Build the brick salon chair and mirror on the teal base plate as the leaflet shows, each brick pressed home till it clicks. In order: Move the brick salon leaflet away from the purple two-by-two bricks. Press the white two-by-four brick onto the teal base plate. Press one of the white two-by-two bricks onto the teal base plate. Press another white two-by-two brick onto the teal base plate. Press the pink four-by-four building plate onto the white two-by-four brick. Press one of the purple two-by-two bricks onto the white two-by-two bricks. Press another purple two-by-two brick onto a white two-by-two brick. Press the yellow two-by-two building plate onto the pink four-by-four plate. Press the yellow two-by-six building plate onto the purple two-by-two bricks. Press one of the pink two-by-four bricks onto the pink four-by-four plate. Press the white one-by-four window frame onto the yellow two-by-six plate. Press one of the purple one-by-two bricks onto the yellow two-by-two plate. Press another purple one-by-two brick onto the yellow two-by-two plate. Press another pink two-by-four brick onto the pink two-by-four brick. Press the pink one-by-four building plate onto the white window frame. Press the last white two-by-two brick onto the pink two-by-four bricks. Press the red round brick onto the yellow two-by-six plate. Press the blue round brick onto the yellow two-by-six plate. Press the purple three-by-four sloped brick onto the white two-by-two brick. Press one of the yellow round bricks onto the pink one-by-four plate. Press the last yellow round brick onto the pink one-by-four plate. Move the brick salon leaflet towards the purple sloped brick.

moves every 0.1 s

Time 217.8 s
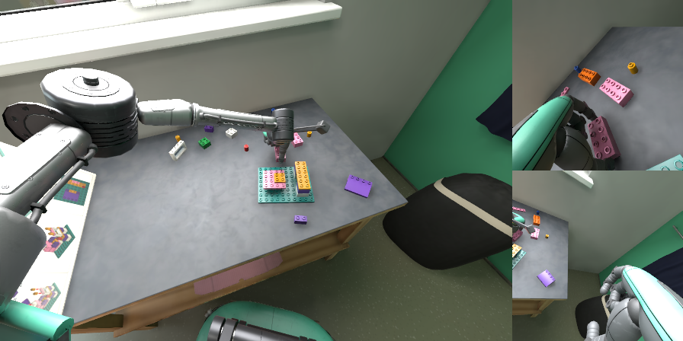C552 R589542285501600500521500598028t516517607i516576608m507543574r490540566l478540559e618512184 L516625366500600500504500400037t515488624i515416625m507456566r491460559l479460553e444544309 E512540

L499489499m500500497r499499498l500499498
L498478496e494486501
R500499500 L495472485e485480500
L490471472500501500500m500499499r500499499l500499499e477480499
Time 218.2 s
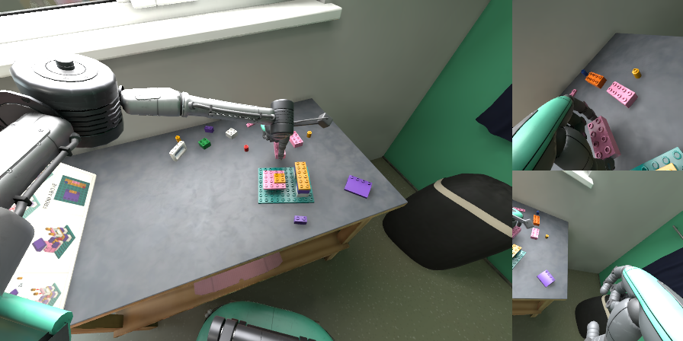C552 R589542285500600500521500598028t516517607i516576608m507543574r490540566l478540559e618512184 L514616361500600501504501400037t515488624i515416625m507456563r490459557l479459552e440539309 E512540

L485479460e471485497
L483488454499502500500e471489495
L483496452r500498499e476494495
L484501455e480498495
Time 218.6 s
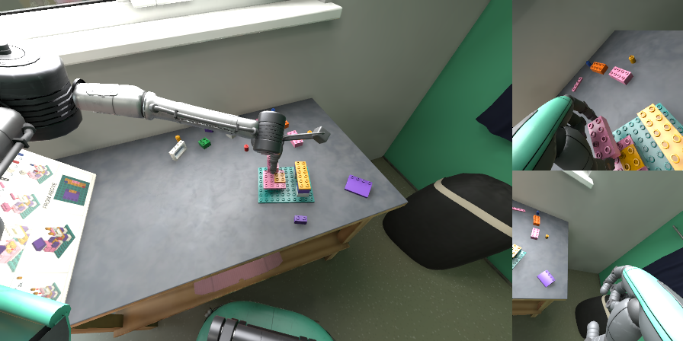C552 R589542285500600500521500598028t516517607i516576608m507543574r490540566l478540559e618512185 L508611342501600501501501400038t515488624i515416625m507455563r490458556l478458551e429533307 E512540

L488509467500501501500
L493514481
L497511491
L499503497499500500500
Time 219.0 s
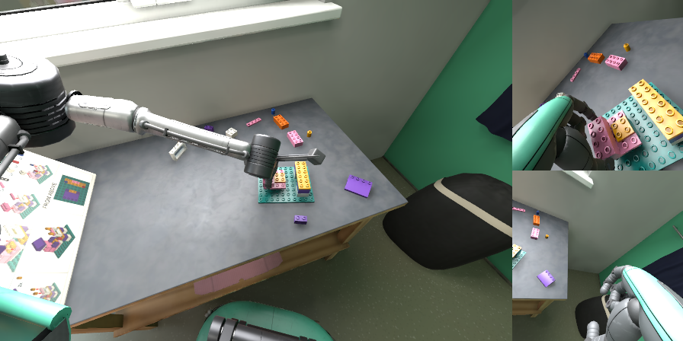C552 R589542285500600500521500598028t516517607i516576608m507543574r490540566l478540559e618512184 L505616335500600501501501400038t515488624i515416625m507455563r490457556l478458551e425535306 E512540

hold
hold
L500500501
L501501501
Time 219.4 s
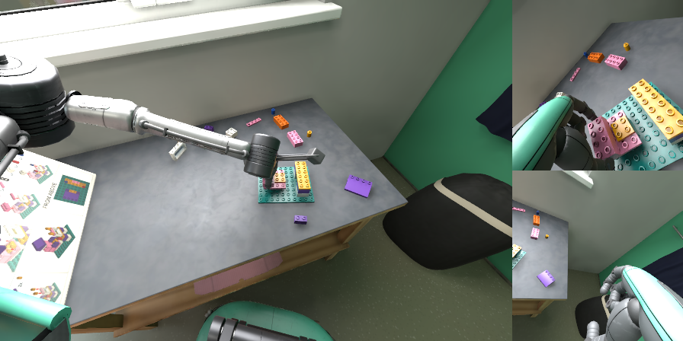C552 R589542285501600500521500598028t516517607i516576608m507543574r490540566l478540559e618512185 L505616335500600500501500400038t515488624i515416625m507455563r490457556l478458551e425535307 E512540

L501501501
L501500501
L500501501
L500503500
